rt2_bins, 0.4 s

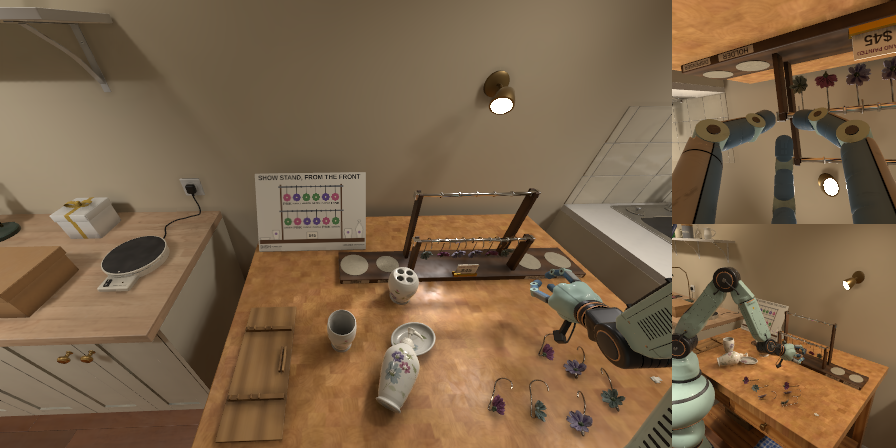R 460 -373 156, 86 -26 -44, 48 68 55, 20, tips 0 -18 147, 16 9 147, -15 9 147. Base. Camera 55 207 684, 79 -3 -61, -4 -100 0

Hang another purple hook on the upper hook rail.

0 91 140 122 140 175 104 220 128 128 128 128 128 128 128 128 128 128 128 128
